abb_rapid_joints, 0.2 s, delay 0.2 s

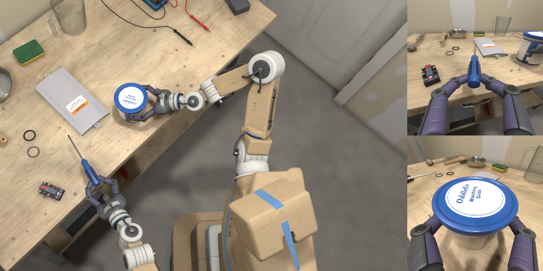R joints 16 139 -45 138 13 -27 -146, 423 -505 969, 89 -16 -43, -18 -98 -1, 96, tips 0 -57 146, 0 55 147. L joints 105 -8 -102 68 -13 -10 -157, 542 -224 969, 48 -82 -32, -85 -52 8, 17, tips 0 15 146, 0 -19 146. Torso joints 340. Camera 386 131 2311, -14 -35 -93, -99 6 13
T_ROB_R: MoveAbsJ [16.0,139.4,-45.0,138.4,13.4,-27.2,-145.6], vmax, fine, tool0;
T_ROB_R: g_MoveTo 96.2;
T_ROB_R: Set_thumb [0.0,-57.3,146.5];
T_ROB_R: Set_index [0.0,55.5,146.7];
T_ROB_L: MoveAbsJ [104.7,-7.8,-102.0,67.6,-13.3,-9.8,-156.8], vmax, fine, tool0;
T_ROB_L: g_MoveTo 17.2;
T_ROB_L: Set_thumb [0.0,15.2,145.5];
T_ROB_L: Set_index [0.0,-18.6,146.2];
Set_torso [340.0];

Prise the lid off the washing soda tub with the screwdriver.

T_ROB_R: MoveAbsJ [35.2,137.6,-64.3,127.9,16.2,2.1,-160.6], vmax, fine, tool0;
T_ROB_R: g_MoveTo 81.3;
T_ROB_R: Set_thumb [0.0,-25.6,144.5];
T_ROB_R: Set_index [0.0,9.7,139.8];
T_ROB_L: MoveAbsJ [100.3,-14.7,-106.6,52.8,-10.3,-9.4,-160.9], vmax, fine, tool0;
T_ROB_L: g_MoveTo 2.3;
T_ROB_L: Set_thumb [0.0,-9.7,132.6];
T_ROB_L: Set_index [0.0,20.3,123.2];
